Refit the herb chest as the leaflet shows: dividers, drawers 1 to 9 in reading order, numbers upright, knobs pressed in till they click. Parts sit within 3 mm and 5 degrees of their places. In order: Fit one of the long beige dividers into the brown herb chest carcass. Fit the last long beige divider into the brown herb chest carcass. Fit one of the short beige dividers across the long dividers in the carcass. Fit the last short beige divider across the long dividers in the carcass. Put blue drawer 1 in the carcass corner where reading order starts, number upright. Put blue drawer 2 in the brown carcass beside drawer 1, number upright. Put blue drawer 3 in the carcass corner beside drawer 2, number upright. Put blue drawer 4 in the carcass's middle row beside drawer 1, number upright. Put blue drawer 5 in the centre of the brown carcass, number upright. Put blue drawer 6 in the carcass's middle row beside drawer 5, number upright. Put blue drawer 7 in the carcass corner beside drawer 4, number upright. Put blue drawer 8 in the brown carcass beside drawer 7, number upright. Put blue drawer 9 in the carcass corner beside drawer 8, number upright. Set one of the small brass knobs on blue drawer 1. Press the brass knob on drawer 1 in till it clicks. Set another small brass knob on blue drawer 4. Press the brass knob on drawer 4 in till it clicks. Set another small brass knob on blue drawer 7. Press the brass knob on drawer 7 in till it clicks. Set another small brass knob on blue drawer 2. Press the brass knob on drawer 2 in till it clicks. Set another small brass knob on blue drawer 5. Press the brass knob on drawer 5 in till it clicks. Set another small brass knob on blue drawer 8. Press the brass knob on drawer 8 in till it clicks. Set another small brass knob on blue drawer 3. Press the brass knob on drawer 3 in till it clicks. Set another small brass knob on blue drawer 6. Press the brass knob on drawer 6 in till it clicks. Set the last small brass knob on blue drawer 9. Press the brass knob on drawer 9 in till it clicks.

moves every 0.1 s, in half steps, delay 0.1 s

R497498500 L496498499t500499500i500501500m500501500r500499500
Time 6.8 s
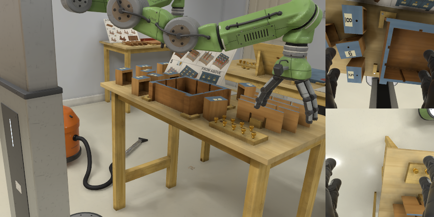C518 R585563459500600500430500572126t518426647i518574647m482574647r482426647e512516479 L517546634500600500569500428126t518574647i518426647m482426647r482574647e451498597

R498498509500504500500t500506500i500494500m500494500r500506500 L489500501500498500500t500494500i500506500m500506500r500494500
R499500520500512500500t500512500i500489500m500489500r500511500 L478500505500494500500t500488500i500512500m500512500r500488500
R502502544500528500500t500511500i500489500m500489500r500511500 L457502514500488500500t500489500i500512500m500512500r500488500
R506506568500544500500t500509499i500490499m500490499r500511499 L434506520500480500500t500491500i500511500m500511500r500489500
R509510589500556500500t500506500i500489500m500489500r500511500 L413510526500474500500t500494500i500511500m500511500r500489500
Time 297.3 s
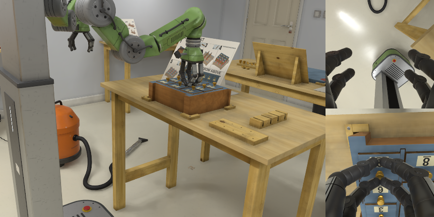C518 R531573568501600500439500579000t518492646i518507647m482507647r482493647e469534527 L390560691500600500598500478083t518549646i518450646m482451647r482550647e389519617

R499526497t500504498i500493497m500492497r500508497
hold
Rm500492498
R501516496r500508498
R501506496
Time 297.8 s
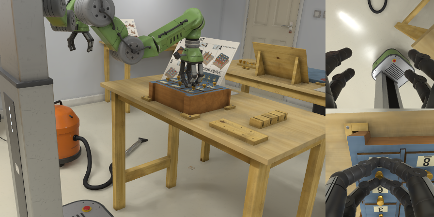C518 R530574568503600501439500580000t518493646i518505646m482507646r482493646e469535527 L389560691501600500598499478083t518549646i518450646m482451647r482550647e389519617

R501494496t500500499i500499499m500497499r500502499
R501486496t500493500i500508500m500506500r500493500
R499480497t500489500i500513500m500512500r500487500
R495482497t500490500i500513500m500512500r500488500
Rt500494500m500509500
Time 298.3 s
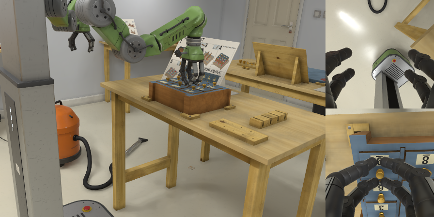C518 R531572568501600500439500580003t518489646i518508646m482508646r482491646e470534527 L390561692500600500598500478083t518549646i518450646m482451647r482550647e389519617

Re500490500 Le500502500
hold
hold
R502488497
R503474492t500496500i500503500m500503500r500497500
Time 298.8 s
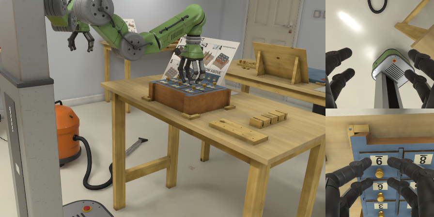C518 R530570568500600500439500580022t518481646i518519646m482519647r482481646e469532527 L390560691500600500598500478083t518549646i518450646m482451647r482550647e389519617

R509464475t500491500i500509500m500509500r500491500
R521462454t500486500i500514500m500514500r500486500
R534472431t500484500i500517500m500517500r500483500
R542488415t500483500i500518500m500518500r500482500
R546498406t500482500i500519500m500519500r500481500
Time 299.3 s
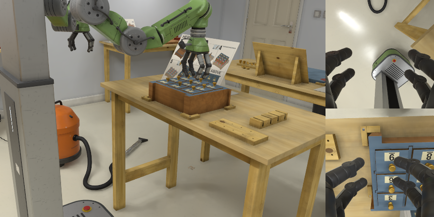C518 R535562560501600500439500579048t518467646i518532646m482532647r482468647e471527525 L390560691500600500598500478083t518549646i518450646m482451647r482550647e389519617

R546498406t500482500i500519500m500519500r500481500
R540496404t500486500i500515500m500515500r500485500
R532496401
R522496397
R514496396i500502500
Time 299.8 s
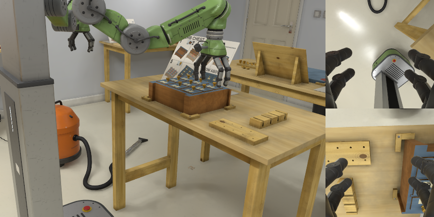C518 R545562537500600501439500579095t518444647i518555647m482555647r482445647e475525519 L390560691500600500598500478083t518549646i518450646m482451647r482550647e389519617

R505496395
R499496396
R494498397
R488498399
R488498406
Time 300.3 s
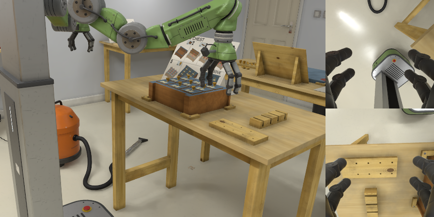C518 R548561510501600501439500579099t518442647i518558647m482557647r482443647e475523511 L390560691500600500598500478083t518549646i518450646m482451647r482550647e389519617

R489496418497500501500
R493496442
R494498465
R497498483
hold
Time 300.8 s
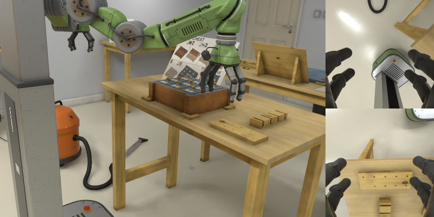C518 R546561489500600500439500579099t518442647i518558647m482557647r482443647e475522506 L390560691500600500598500478083t518549646i518450646m482451647r482550647e389519617

hold
hold
hold
hold
R500500500
hold
